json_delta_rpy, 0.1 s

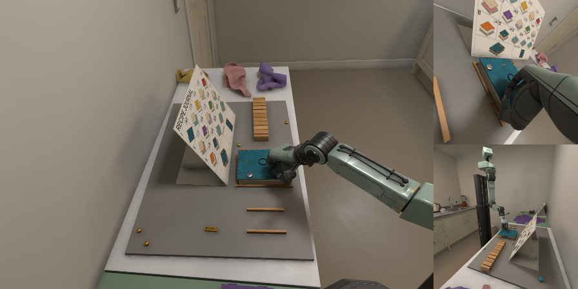R 428 -310 45, 2 -3 -100, 60 -80 3, 3, tips 22 40 128, 25 70 131, 8 54 76, -13 52 67. Base. Camera 499 372 817, 15 -73 -67, -99 -12 -8

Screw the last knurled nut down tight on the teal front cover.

{"arm": {"position": {"x": -0.6, "y": 0.5, "z": 0.0}, "rotation": {"roll": 0.0, "pitch": 0.0, "yaw": -5.3}, "grip": 0.00}}
